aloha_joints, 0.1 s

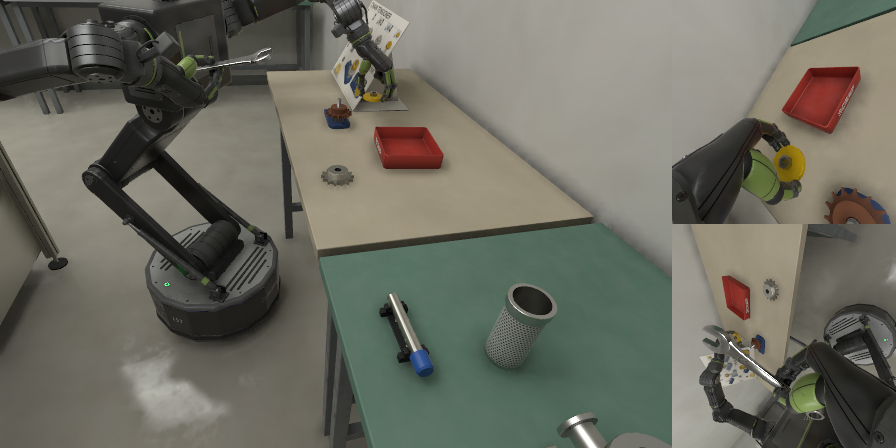R joints 84 99 -68 112 -26 76 -86, 330 -277 1103, -4 99 15, 31 15 -94, 1, tips 15 38 124, 25 53 126, 7 54 125, -10 43 55, -22 42 50. L joints 114 42 -112 102 76 -60 60, 551 160 948, -1 -1 -100, -99 10 1, 51, tips 15 -13 125, 24 -78 125, 6 -79 125, -11 -43 56, -22 -42 51. Torso joints 326. Base. Camera 793 -919 1325, -23 75 -61, 94 33 4
[1.998, 0.733, -1.947, 1.782, 1.318, -1.048, 1.055, 0.53, 0.015, -0.013, 0.125, 0.024, -0.078, 0.125, 0.006, -0.079, 0.125, -0.011, -0.043, 0.056, -0.022, -0.042, 0.051, 1.460, 1.726, -1.185, 1.959, -0.448, 1.320, -1.503, 0.01, 0.015, 0.038, 0.124, 0.025, 0.053, 0.126, 0.007, 0.054, 0.125, -0.010, 0.043, 0.055, -0.022, 0.042, 0.050, 0.326, 0.000, 0.000, 0.000]

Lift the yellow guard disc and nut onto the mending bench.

[1.945, 0.719, -1.970, 1.731, 1.275, -0.992, 1.051, 0.38, 0.016, -0.027, 0.123, 0.023, -0.072, 0.125, 0.006, -0.072, 0.124, -0.011, -0.043, 0.055, -0.022, -0.042, 0.051, 1.460, 1.727, -1.186, 1.959, -0.448, 1.319, -1.507, 0.00, 0.018, 0.050, 0.120, 0.021, 0.043, 0.122, 0.006, 0.049, 0.123, -0.010, 0.043, 0.056, -0.022, 0.042, 0.051, 0.326, 0.000, 0.000, 0.000]
